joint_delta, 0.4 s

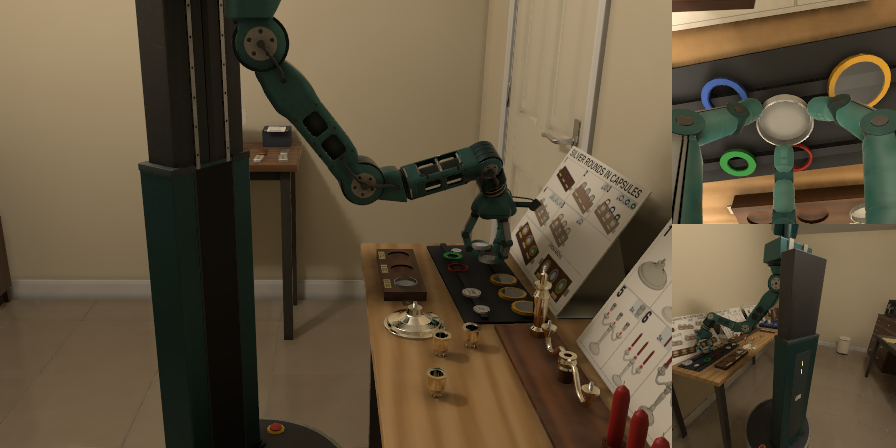R joints -42 30 76 28 -77 134, 429 376 52, 1 0 -100, -3 -100 0, 45, tips 0 -30 152, 27 16 152, -27 16 152. Torso joints 672. Base. Camera 968 -994 602, -55 77 -32, 81 58 0

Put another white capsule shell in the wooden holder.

R503361761506380537485t500507497i490494496m510494496 B500500500
